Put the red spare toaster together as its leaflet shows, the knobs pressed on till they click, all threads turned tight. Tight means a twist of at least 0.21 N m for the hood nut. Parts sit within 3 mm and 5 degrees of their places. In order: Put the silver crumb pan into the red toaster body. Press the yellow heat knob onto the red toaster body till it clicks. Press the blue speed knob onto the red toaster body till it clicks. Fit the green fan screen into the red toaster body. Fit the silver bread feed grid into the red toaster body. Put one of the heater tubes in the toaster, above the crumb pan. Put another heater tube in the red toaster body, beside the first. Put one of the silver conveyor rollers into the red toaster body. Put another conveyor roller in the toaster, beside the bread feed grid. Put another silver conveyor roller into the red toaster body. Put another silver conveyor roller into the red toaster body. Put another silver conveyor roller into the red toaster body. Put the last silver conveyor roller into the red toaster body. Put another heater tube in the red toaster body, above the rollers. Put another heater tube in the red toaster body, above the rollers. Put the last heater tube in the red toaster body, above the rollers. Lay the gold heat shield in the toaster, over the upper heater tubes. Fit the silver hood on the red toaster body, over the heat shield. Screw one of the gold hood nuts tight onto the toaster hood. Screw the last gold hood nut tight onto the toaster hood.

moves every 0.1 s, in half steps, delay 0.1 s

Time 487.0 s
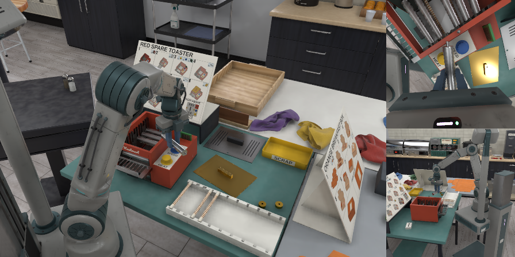C536 R480686481501600500575499567023e465588404

R416488575501466502500
R418488574500468500500
R426490568500470500500
R435494560502474499500
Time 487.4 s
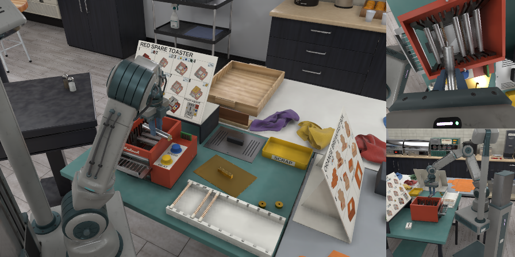C536 R463683496501600500557499582023e467592415

R453516543503478501500
R470538529501482502500
R486542515
R494532506500496500500
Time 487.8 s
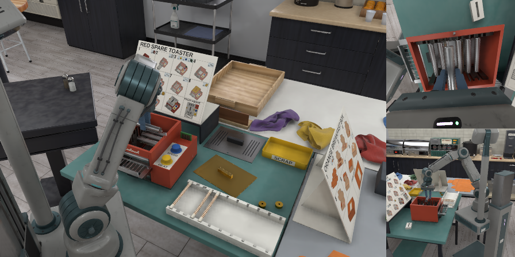C536 R454688504500600501544499590023e470597424

R499516498
hold
hold
hold
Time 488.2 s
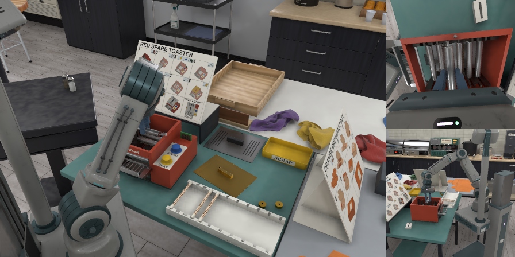C536 R454691504500600501544499590023e470597424

hold
R500500500
R502504499
R502508499
R502508499
R500508500
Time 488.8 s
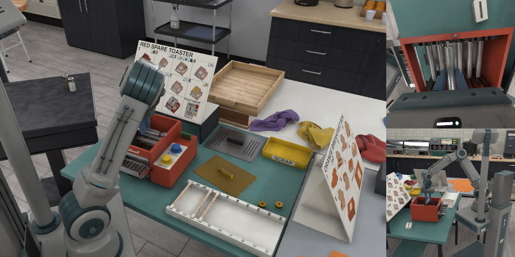C536 R454692504500600501544499590023e470598425

R499508498
R499508498
hold
hold
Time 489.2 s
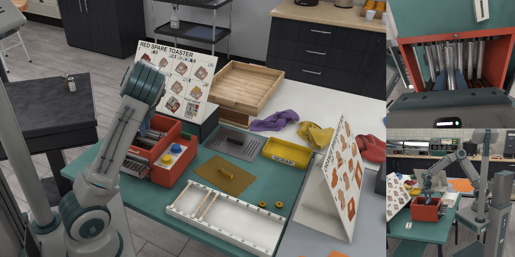C536 R454694504500600501544499590023e470598425

hold
R500512500e511508503
R500526500
R503542501
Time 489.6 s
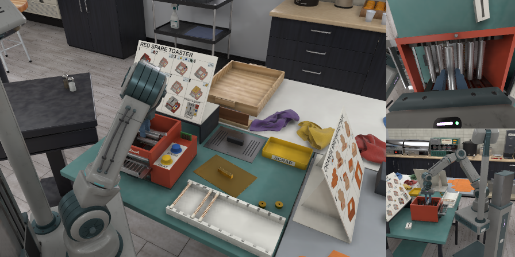C536 R454696504500600501544499590023e472599426

R500550500
R500558500
R500560500
R500548500
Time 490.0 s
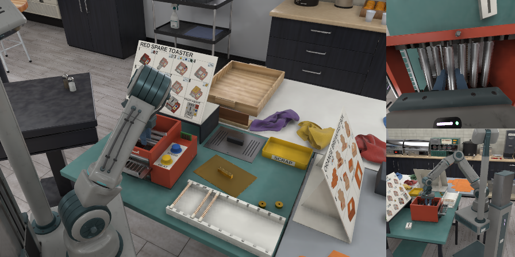C536 R454708504500600500544499590023e474603431

R500532500502500499510
R500516500502500499503
hold
hold
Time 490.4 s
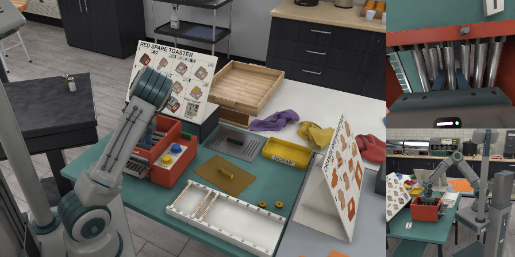C536 R454712504501600501544499590025e475605433

hold
hold
hold
R501484502
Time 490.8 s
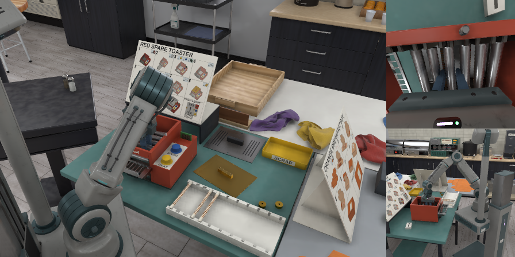C536 R454712504501600501544499590025e475605433

R501466502
R502434499
R503412498
R509406488500504500500
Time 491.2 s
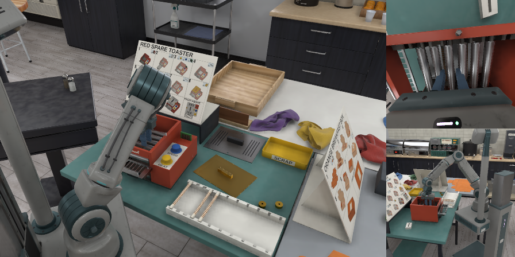C536 R454701504501600501544498590026e472600427

R518416478498508501500
R528434468499520503500
R536448459501532502493
R544462447500540500500e478468441
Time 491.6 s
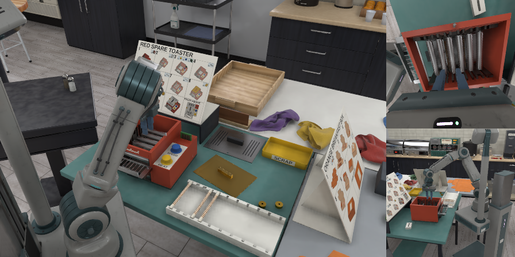C536 R460686498500600501555499583020e467593416

R548472443500540500500e474472443
R552486442498540501500
R551494443498540501500
R549508444498540501500
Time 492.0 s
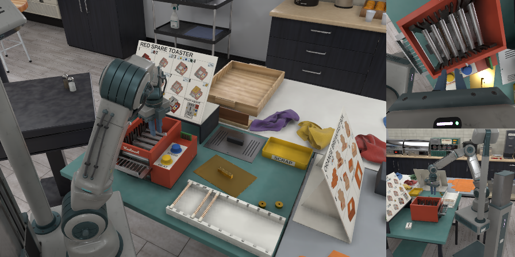C536 R470682487500600501576499564019e462588406

R549520444500540500500
R550534446500540500500
R549542449500540500500
R549548449500540500500
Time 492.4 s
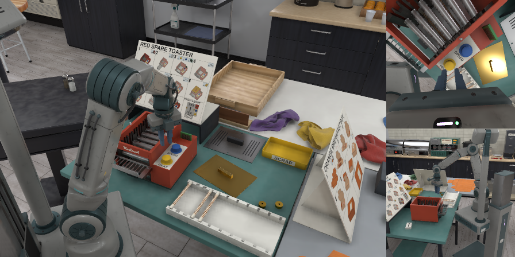C536 R480688476500600501591500540019e459586401

R546548448499540498500
R546548448499540498500
R547548450500540500500
R549550449500540500500
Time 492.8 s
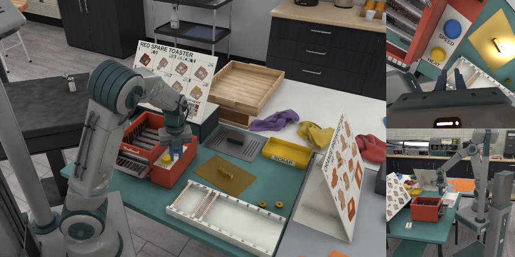C536 R489698466500600501599500513019e462587399

R546550448500540500500
R546548448500540500500
R546548448500540500500
R549548449500540500500
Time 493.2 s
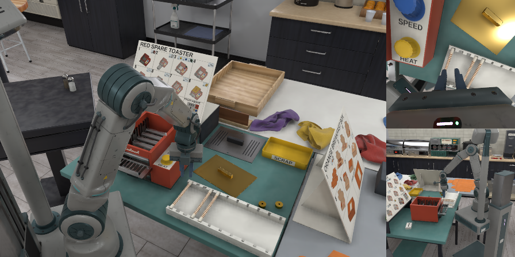C536 R499709455500600501599500484019e467589398

R547548450500538500500
R546546451500538500500
R540544454500536500500
R531532466499526498500
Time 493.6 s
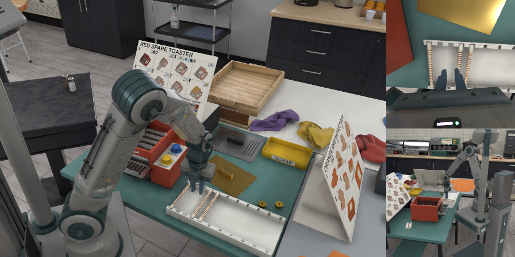C536 R508718445500600501591501459019e474592398

R522520478499516498500
R510508490500508500500
R504504495500504500500
hold
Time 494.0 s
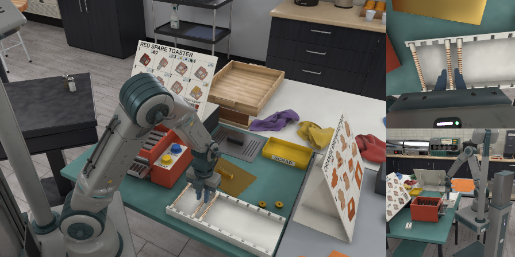C536 R511721442500600501587501452019e477593398

hold
hold
hold
R498508504
R496516505
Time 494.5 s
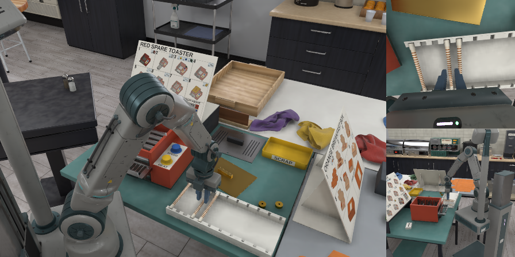C536 R511721442500600501588500452019e477594398

R498522504
R500522500
R500522500
R500518500
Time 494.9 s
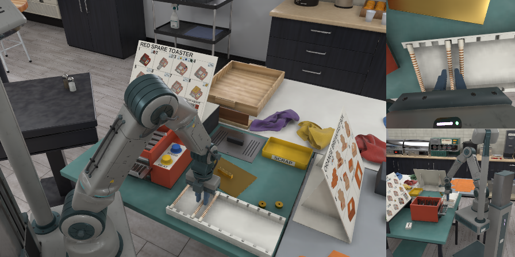C536 R511726442500600501588500452019e480596400

R500512500
R500504500
hold
R500498500502500499488
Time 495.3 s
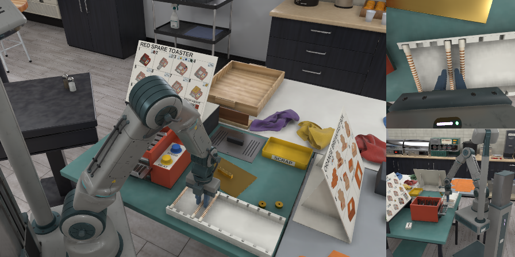C536 R511728442500600501588500452019e481596401

hold
R499500498500500500500
hold
R500500500500500500497
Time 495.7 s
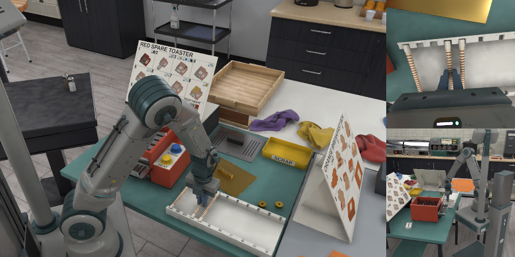C536 R511728442500600501588500452009e481596401

R500500500500500500497
R500500500500500500497
R500500500500500500497
R500500500500500500497
R500498500500500500497
R500484500500500500497
R499468503500498500497
R495448512500492500497
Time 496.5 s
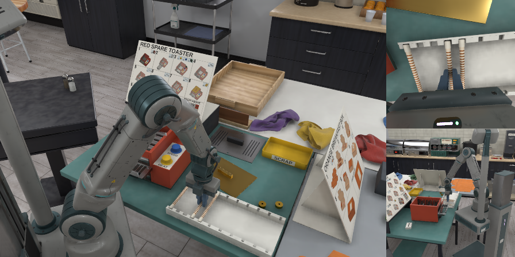C536 R511726443500600501588500452009e479595400

R490436527500484500497e467478482
R482436549500474500497
R476446567500466500500
R473454578500460500500
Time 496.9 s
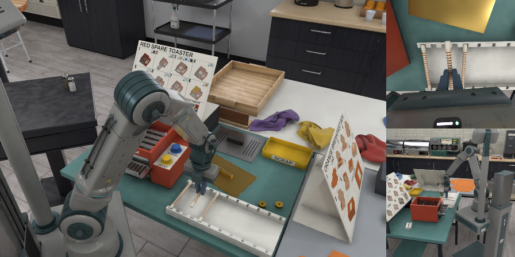C536 R508714449500600501593500464009e473591398

R473454578500458500500
R473454578500460500500
R473454578500460500500
R473454578500460500500
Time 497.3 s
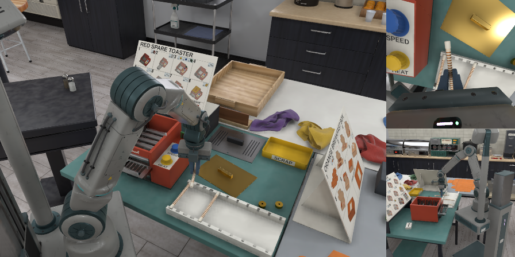C536 R502704465500600501600500492009e472591403

R473454578500458500500
R473454578500458500500
R473454578500460500500
R472454576500460500500
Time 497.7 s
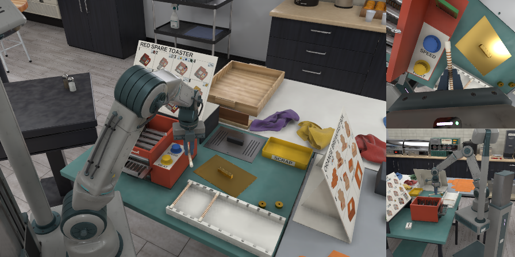C536 R497695481500600500598499521009e473593408

R472454576500460500500
R469458575500460500500e518522536
R464464574500460500500
R460472571500460500500
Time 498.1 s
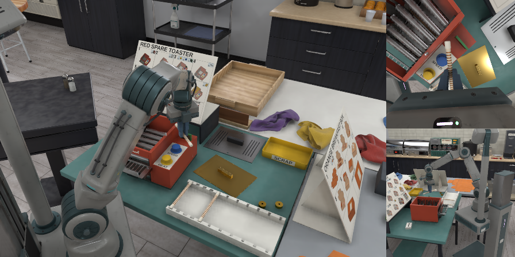C536 R491686497500600500588500548009e476597416

R454480568502458499500
R444490564502458499500
R437500559500460500500
R431508556500460500500
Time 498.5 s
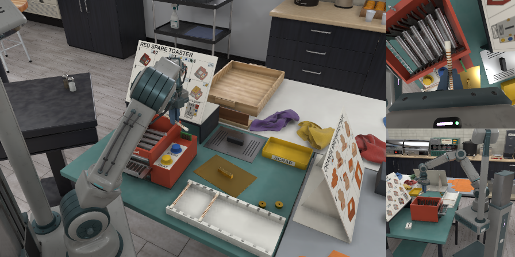C536 R480682510501600501570499571009e477602426

R428514555500460500497
R432518550501462502497
R443524542501468502497
R466528524502480499497
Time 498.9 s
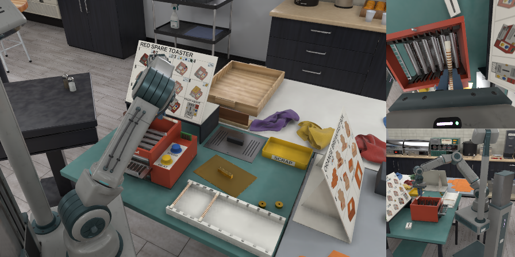C536 R466685521500600500549500587009e476608436

R484526512502492499497
R497516502500500500497
R500506500501500502497
R500500500500500500497
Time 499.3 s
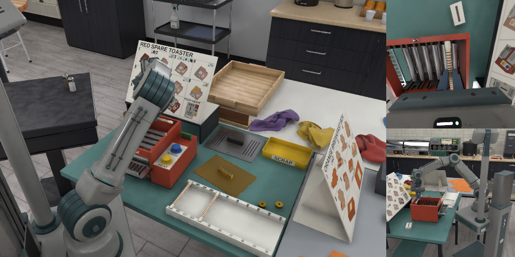C536 R463690524500600500543500590009e476609438

hold
hold
hold
hold
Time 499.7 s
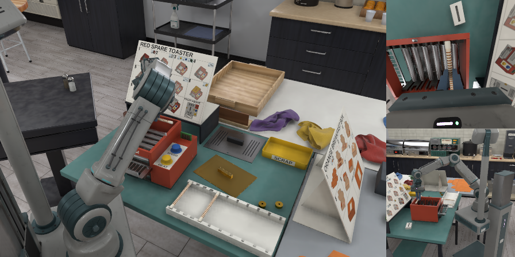C536 R463690524500600500543499590009e475609438

hold
R499502498
R499504498500502500497
R500506500500502500497
R500506500500500500497
R500508500
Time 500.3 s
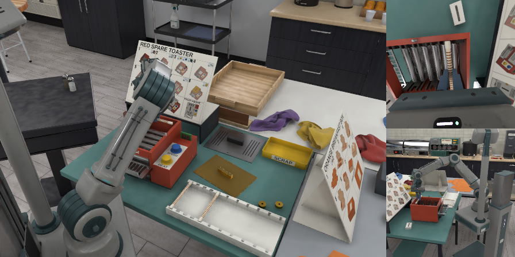C536 R463691524500600500544499590009e475609439

R501510497
R501510497
R502506499500500500497
R500502500500500500497
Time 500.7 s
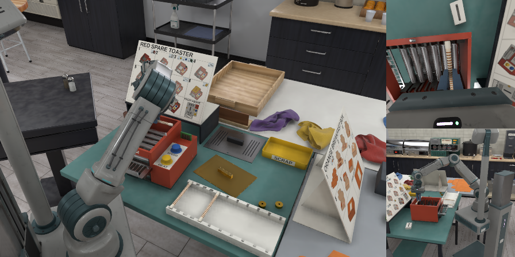C536 R463693523500600500544500590009e476610439

R500500500500500500497
R500500500500500500497
R500500500500500500497
R500506500500500500497
R500514500500500500497e507508505
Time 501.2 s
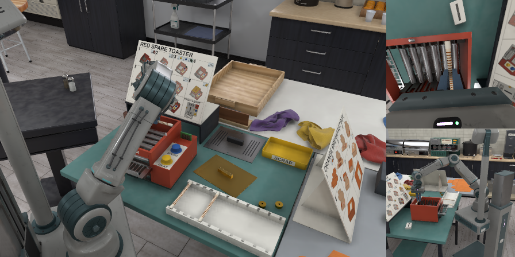C536 R463693523500600500544500590009e476610439

R500526500500502500497e510512506
R500536500500502500497
R500538500500500500497
R500530500
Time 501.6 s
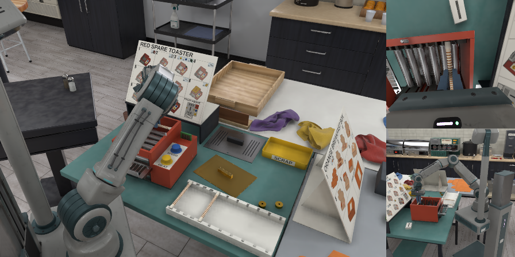C536 R463700524500600500544500590009e478613441

R500518500500500500510
R500508500500500500504
hold
hold
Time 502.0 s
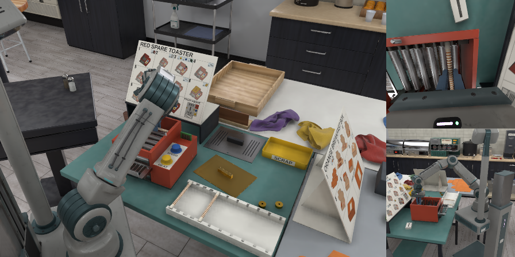C536 R463702524500600500544500590013e478614442

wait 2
R500484500
R501466497
R505440493
R513426486500504500500
